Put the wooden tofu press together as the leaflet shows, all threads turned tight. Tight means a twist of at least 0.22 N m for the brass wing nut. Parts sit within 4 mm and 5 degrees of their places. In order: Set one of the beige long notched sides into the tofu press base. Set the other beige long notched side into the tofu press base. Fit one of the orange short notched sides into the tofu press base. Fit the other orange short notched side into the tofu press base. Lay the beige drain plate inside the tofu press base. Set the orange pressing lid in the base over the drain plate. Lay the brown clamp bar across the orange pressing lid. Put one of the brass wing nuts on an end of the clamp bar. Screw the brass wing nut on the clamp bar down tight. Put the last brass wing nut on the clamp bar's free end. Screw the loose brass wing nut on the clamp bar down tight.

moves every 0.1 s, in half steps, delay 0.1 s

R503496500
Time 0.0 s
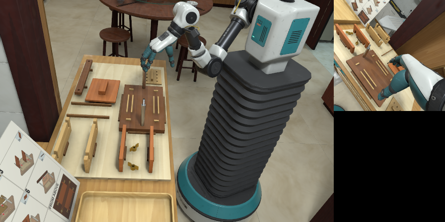C539 R507641490500600500409500458096t515488623i521606624m504606625r487607622l472604602e566656530

hold
R500498500502500501500
R497498500502500504500
R492498501502500507500
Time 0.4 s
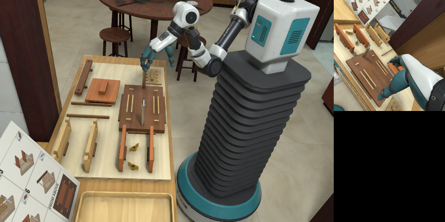C539 R507641491499600501409500458096t515488623i521606624m504606625r487607622l472604602e566656530

R486496504503498508500
R479494506504498511500
R475494508504498514500
R472494508505498515500
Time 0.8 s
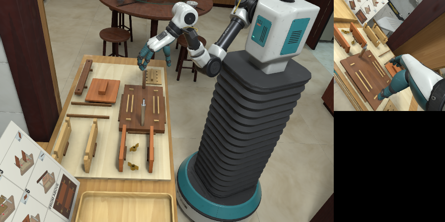C539 R502641492492600503410494457096t515488623i521606624m504606625r487607622l472604602e565657532

R468494510508498518500
R463490513509496521500
R457490516510496525500
R453488518512496526500
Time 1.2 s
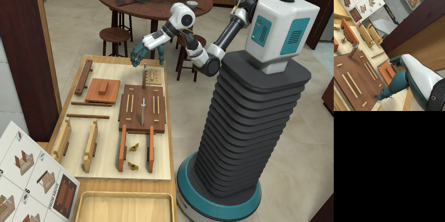C539 R494639495479597508412485454096t515488623i521606624m504606625r487607622l472604602e563657534

R452486519513496527500
R448482521515496529500
R446480523518496531500
R444476526521496534500
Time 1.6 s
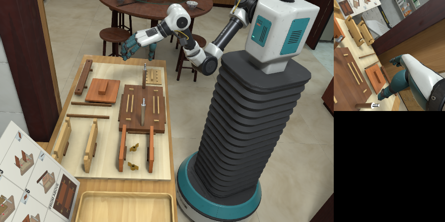C539 R484637499464592516417475450096t515488623i521606624m504606625r487607622l472604602e561658537

R444472528521496537500
R441468531523496538500
R443464533527498539500
R443460533530498542500
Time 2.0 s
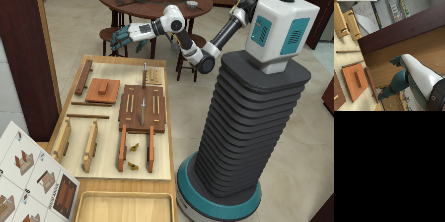C539 R469630506440574529427463443096t515488623i521606624m504606625r487607622l472604602e558659542

R446456533532496543500
R449452535534496543500
R450446536538498545500
R456442536539500547500
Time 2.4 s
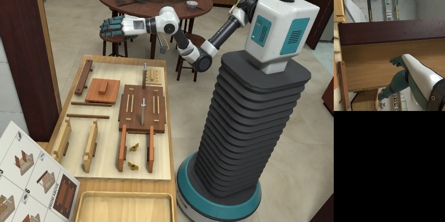C539 R458621513422546542439459432096t515488623i521606624m504606625r487607622l472604602e556659548

R460438534543500548500
R467436532543500548500
R472434529546502550500
R479432527548504552500
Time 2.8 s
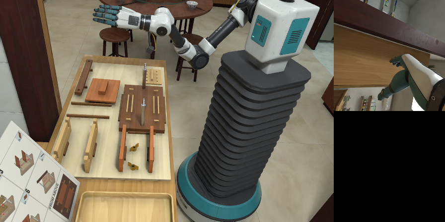C539 R450607520414505550452463421096t515488623i521606624m504606625r487607622l472604602e553660556

R487432521551504551500
R493434518555506553500
R498442514565514553500
R499460507576524550500
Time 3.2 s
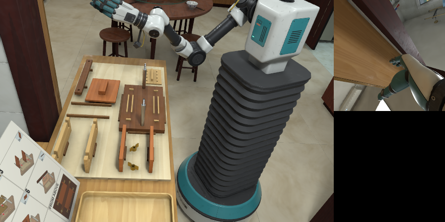C539 R448593524423457547458479412096t515488623i521606624m504606625r487607622l472604602e551659563

R500476500583532545500
R501490490584538543500
R503498484586540545500
R511504475590542548500
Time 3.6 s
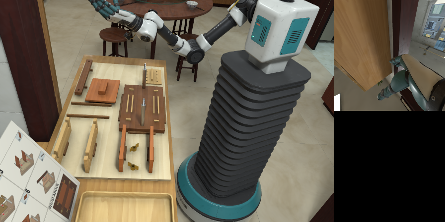C539 R448589522452416525439512422096t515488623i521606624m504606625r487607622l472604602e550659566

R522504474591538554500
R532500475581528553500
R537500479569516549500
R538504480564508542500
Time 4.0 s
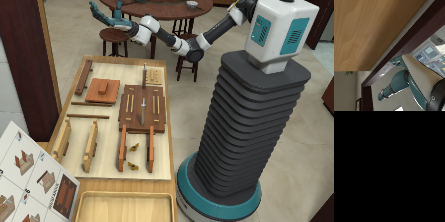C539 R453590517482403485419523446096t515488623i521606624m504606625r487607622l472604602e550659569

R537516479564506536500
R531528479565508532500
R524540481567508529500
R516550487569510525500
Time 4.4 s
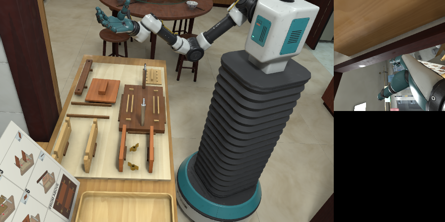C539 R461597511504420440411524462096t515488623i521606624m504606625r487607622l472604602e552661575

R510556495570510520500
R503562505569512517500
R497566516569514515500
R492570525569518512500
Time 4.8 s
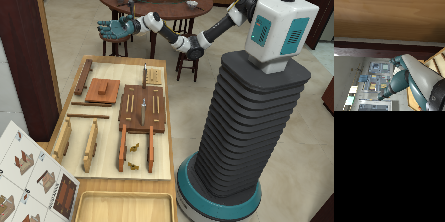C539 R461611510506457410405526481096t515488623i521606624m504606625r487607622l472604602e552661581

R485568529569520512500
R480564530569520515500
R474558530569520517500
R471554533568520516500
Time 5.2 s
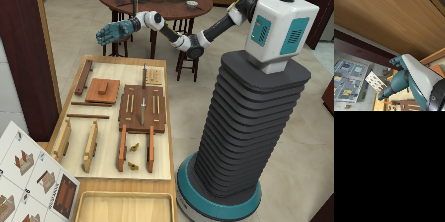C539 R456626516495503400402520506096t515488623i521606624m504606625r487607622l472604602e552660582

R472548539566520515500
R474544546566520512500
R478540553565520511500
R482534555563520507500
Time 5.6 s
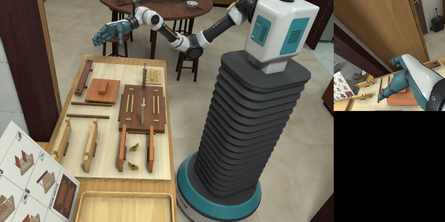C539 R451636525482540410403507523096t515488623i521606624m504606625r487607622l472604602e551660579

R485530551561518505500
R487524539561512505500
R490520523563504507500
R492512509564498505500
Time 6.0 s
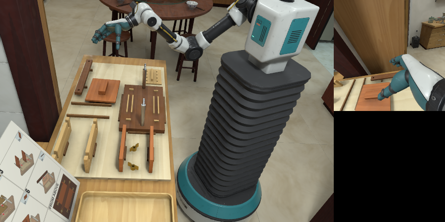C539 R447644536471572436406491533096t515488623i521606624m504606625r487607622l472604602e549659574

R497508497562494501500
R501504493559490498500
R507500492556488496500
R510496495554488496500
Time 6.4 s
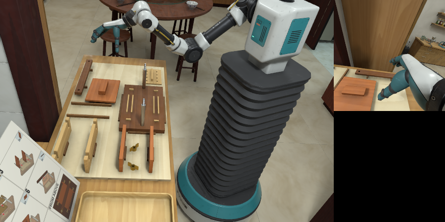C539 R446647537474593474404479520096t515488623i521606624m504606625r487607622l472604602e546654559

R514490493551490493500
R515488492549490492500
R516484490545488491500
R519482490542488491500
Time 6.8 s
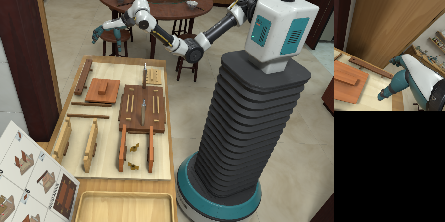C539 R448646537480598504402480505096t515488623i521606624m504606625r487607622l472604602e545650549

R521480491539488491500
R520478489538490490500
R519476490535490490500
R519474490532490490500
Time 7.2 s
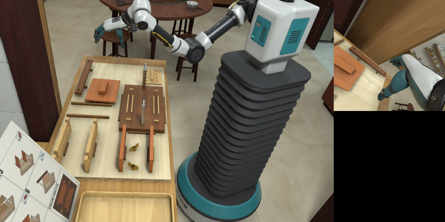C539 R452642536485595527401486494096t515488623i521606624m504606625r487607622l472604602e545645541

R521476491529492491500
R519476493526492491500
R518478492522494493500
R515478492520494496500
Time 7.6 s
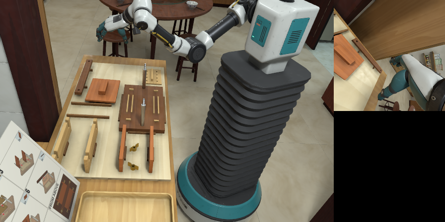C539 R455639536488590542401493487096t515488623i521606624m504606625r487607622l472604602e545643537

R515482492518494494500
R512484495514496496500
R511486496511498496500
R508490497508498497500
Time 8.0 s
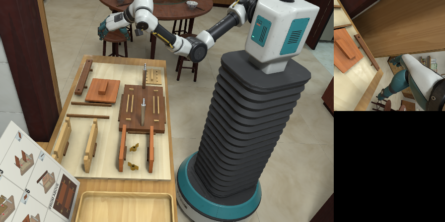C539 R457636535490585552401499483096t515488623i521606624m504606625r487607622l472604602e546640534

R507492495
hold
hold
hold
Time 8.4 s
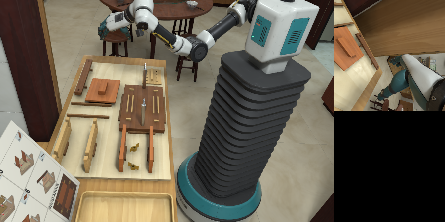C539 R458635535491584553402500483096t515488623i521606624m504606625r487607622l472604602e546639533

R503496500
hold
R506494500
R506492500
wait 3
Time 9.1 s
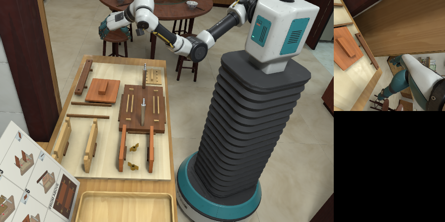C539 R458634535491584553402500483096t515488623i521606624m504606625r487607622l472604602e546639533

hold
B502504499
B504510499
B508518497
B511525496
B515532495
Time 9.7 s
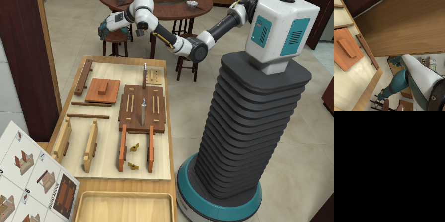C539 R458634531491584553401500483096t515488623i521606624m504606625r487607622l472604602e546639526

B518539495
B521545494
B523551492
B526555492
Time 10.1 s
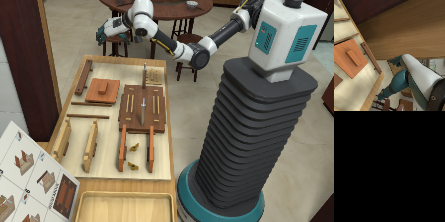C539 R458634515492584553401500485096t515488623i521606624m504606625r487607622l472604602e546639508

B527559491
B529562491
B530566490
B531567490
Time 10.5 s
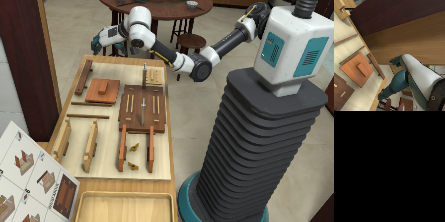C539 R458634492493584554401500487096t515488623i521606624m504606625r487607622l472604602e545639482

B532569490
B532568490
B532569490
B531566490
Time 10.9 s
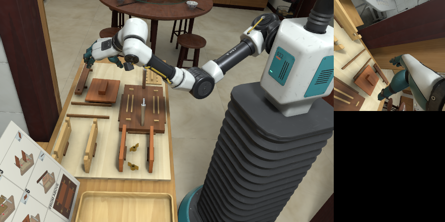C539 R456634466495584554400500490096t515488623i521606624m504606625r487607622l472604602e543639454

B529563490
B528561491
B526557492
B524552492
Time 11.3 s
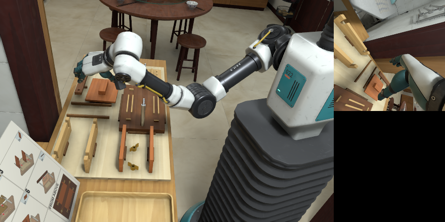C539 R455634442496584554400500493096t515488623i521606624m504606625r487607622l472604602e541639429

B522547493
B519541494
B515534495
B512528496
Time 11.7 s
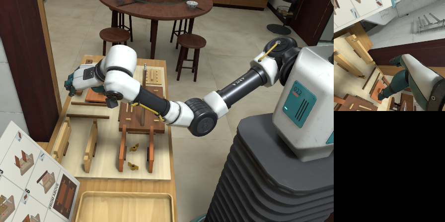C539 R453634424497584554400500495096t515488623i521606624m504606625r487607622l472604602e539639411

B509520497
B506513498
hold
hold
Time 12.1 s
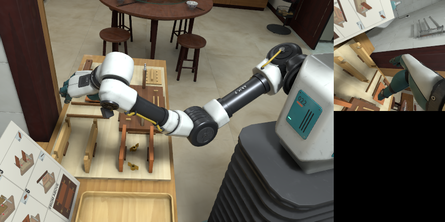C539 R452634417498584554400500496096t515488623i521606624m504606625r487607622l472604602e539640405

hold
hold
hold
hold
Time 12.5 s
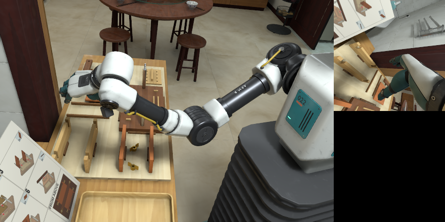C539 R452634419498584554400500496096t515488623i521606624m504606625r487607622l472604602e539639405

R504520498t500505501i500495501m500494500r500494500l500496502
R503546505t500512501i500488501m500488500r500488500l500491505
R505578510i500486501m500488500r500488500
R504590511t500513500i500488500m500488500r500488500l500494503
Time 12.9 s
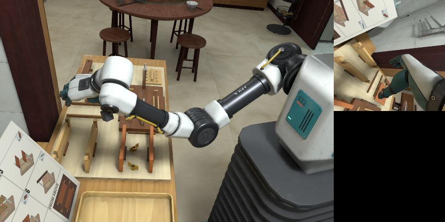C539 R452641419498584554400500496087t515496624i521597626m504598625r488598622l472599605e541644406

R505602510t500512500i500489500m500488500r500488500l501492503
R505600507t500513500i500489500m500488500r500488500l501490502
R506582505t500513500i500489500m500488500r500488500l500489502
R505560504t500512500i500489500m500488500r500488500l500487500
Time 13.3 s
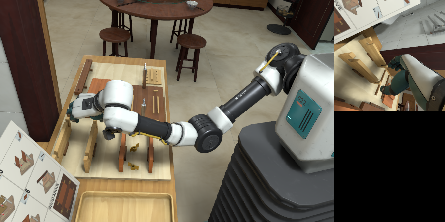C539 R453660421498584554400500496058t515511624i521582626m504583625r488583622l473587609e548653410

R503530503t500510500i500490500m500489500r500489500l500488500
Rt500503500i500495500m500495500r500495500l500491500
Rt500502500i500496500m500496500r500497500
Rt500499500i500499500m500499500
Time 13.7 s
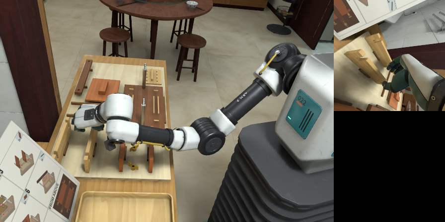C539 R453667421498584554400500496037t515521624i521572626m504572625r488572622l473575609e549655410

Rt500509498i500494499m500497499
R501504496502500501500t500504499i500497499r500499500
R501520490t501512498i500493499m500496499
R503540487t500498501i500503500m500501500
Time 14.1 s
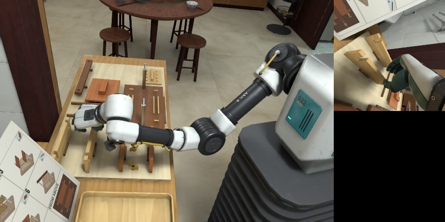C539 R453667421497584554400500496028t515526623i521567625m504569625r488571622l472573609e549655410

R502554491m500501501
R503556497t499500502i500499501m500497501r500495500l500495500
R503548500t500503501i500497501
R503530500t500504500i500496500m500495500r500495500l500495500
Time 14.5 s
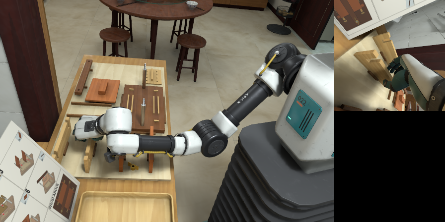C539 R452679420498584555400500496025t515527625i521567626m504567625r488567622l472570609e552658411

Rt500504499m500498500l500497500
Rt500501500i500498500m500499500
Ri500499500
Rt500503500i500495500m500495500r500495500l500494500
Rt500505500i500495500
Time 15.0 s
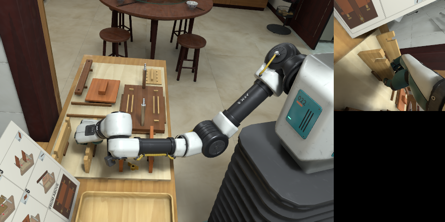C539 R453681420497584555400500496020t515530625i521564625m504564625r488565622l472567609e553658411

Rt500505500i500495500m500495500r500495500l500494500
Rt500505500i500495500m500495500r500495500l501494500
Rt500505500i500495500m500495500r500495500l500494500
Rt500500499m500499500r500494500l500494500
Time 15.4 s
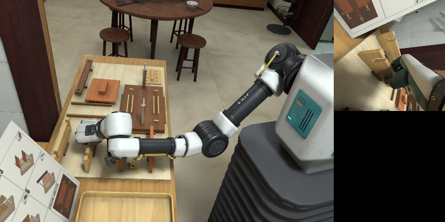C539 R453681420497584555400500496010t515534625i521559626m504559626r488558622l472559610e553658411

Rt500506498i500498499m500499499r500499499l500497500
Rt501510496i500497498r500498499
R503484500m500499499
R504460501m500498499r500499500
